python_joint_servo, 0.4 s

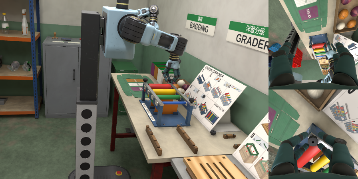R joints 75 -16 -95 55 78 -81 124, 430 149 157, 0 0 -100, 64 -77 0, 25, tips 19 -21 131, 19 20 131, -19 20 131, -19 -20 131. L joints 139 100 -122 115 -67 104 12, 334 370 360, -8 -38 -92, 98 -21 0, 112, tips 19 66 131, 19 -66 131, -19 -66 131, -19 66 131. Torso joints 812. Base. Camera -145 -1250 620, 22 91 -35, 98 -20 10
right.servo_j([1.303, -0.286, -1.658, 0.966, 1.362, -1.417, 2.162])
right.gripper.move(0.025)
right.move_thumb(0.019, -0.021, 0.131)
right.move_index(0.019, 0.020, 0.131)
right.move_middle(-0.019, 0.020, 0.131)
right.move_ring(-0.019, -0.020, 0.131)
left.servo_j([2.423, 1.753, -2.130, 2.013, -1.163, 1.821, 0.207])
left.gripper.move(0.112)
left.move_thumb(0.019, 0.066, 0.131)
left.move_index(0.019, -0.066, 0.131)
left.move_middle(-0.019, -0.066, 0.131)
left.move_ring(-0.019, 0.066, 0.131)
torso.move(0.812)
base.move(0.000, 0.000, 0.000)

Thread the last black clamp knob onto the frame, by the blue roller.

right.servo_j([1.365, -0.267, -1.601, 1.025, 1.387, -1.488, 2.185])
right.gripper.move(0.024)
right.move_index(0.019, 0.021, 0.131)
